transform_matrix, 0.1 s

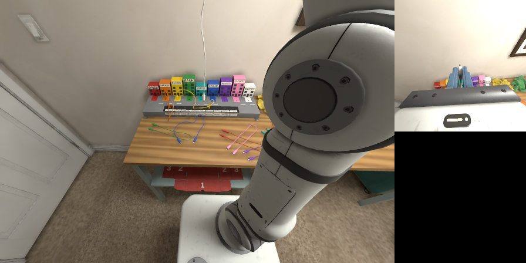R 499 131 731, 92 -3 -40, -4 -100 0, 10. Base. Camera 1 151 578, 65 1 -76, 2 -100 0
matrix: 0.400 -0.039 0.916 0.499 -0.019 -0.999 -0.034 0.131 0.916 -0.004 -0.401 0.731; gripper: 0.010
base: 0.000 0.000 0.000

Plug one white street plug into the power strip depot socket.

gripper: 0.000
base: 0.000 0.000 0.001
